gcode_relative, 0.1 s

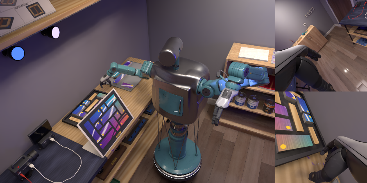R 139 -683 71, -6 -6 -100, 68 -74 0, 40, tips 15 9 125, 15 84 125, 6 44 74. L 386 416 510, 0 0 -100, -100 0 0, 96, tips 15 12 123, 21 -106 124, 4 -106 125. Base. Camera 1155 610 1271, -58 -52 -63, -61 79 -9

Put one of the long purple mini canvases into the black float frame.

T1 G91 G1 X-29.6 Y-4.0 Z-0.1 A0.3 B-0.5 C-4.7 S39.7
